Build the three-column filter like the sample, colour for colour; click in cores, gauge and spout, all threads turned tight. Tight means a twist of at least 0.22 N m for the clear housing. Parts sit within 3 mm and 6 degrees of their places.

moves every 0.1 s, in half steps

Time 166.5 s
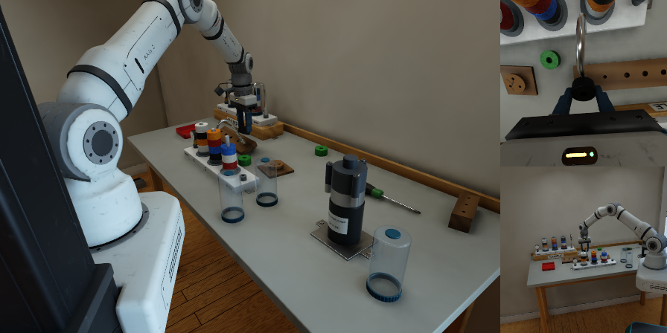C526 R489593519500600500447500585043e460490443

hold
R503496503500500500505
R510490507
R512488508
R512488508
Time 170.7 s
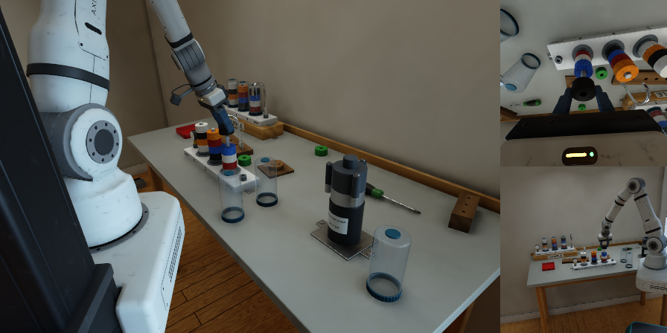C526 R478574469533592520448500586043e441448401

R496520502
R499528503502500499500
R500532500
R500536500500500500500
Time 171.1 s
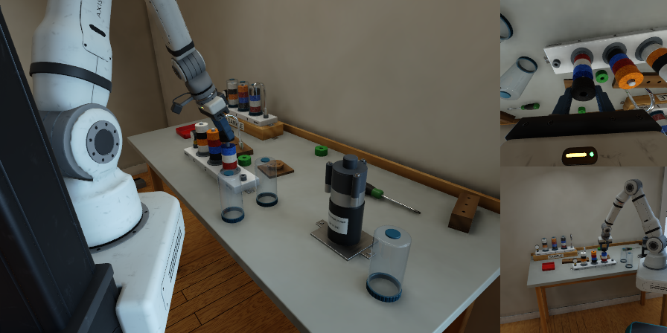C526 R478582469533592520448500586043e443451407

R500532500
R500520500
hold
hold
hold
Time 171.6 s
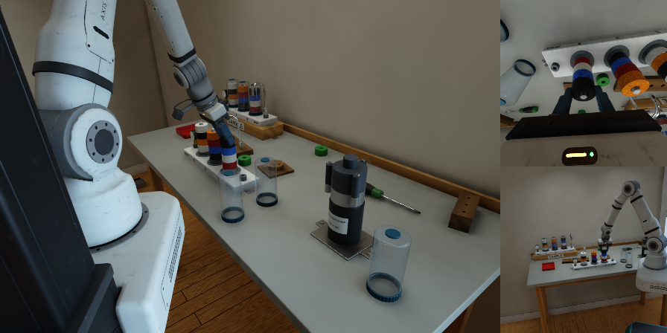C526 R478584469533592520448500586043e443452409

R500500500500500500510
R500500500500500500509
hold
hold
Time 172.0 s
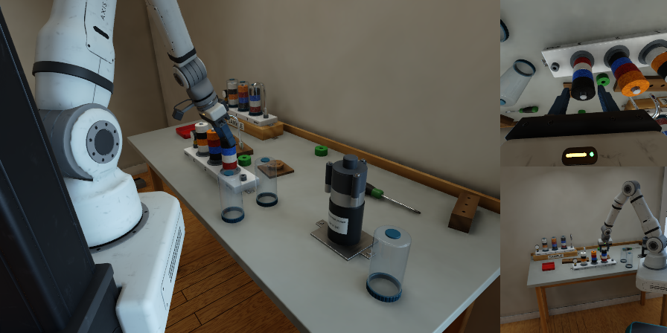C526 R478584470533592520448500586052e443452409

R500484500
R500456504
R505444524498502505500
R508454556492504512500
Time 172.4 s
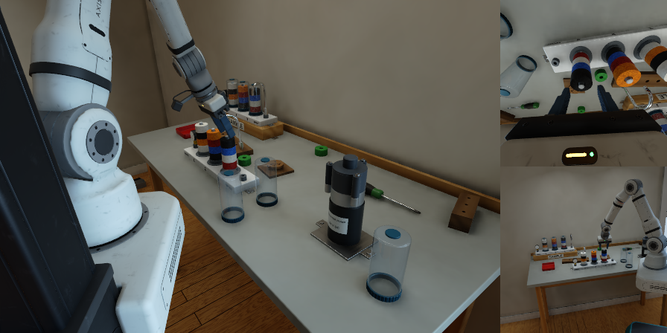C526 R478577471532593519449500586052e442450405

R512474583489504518478
R510490594488504521500
R510496594488506523500
R513498595490506522500
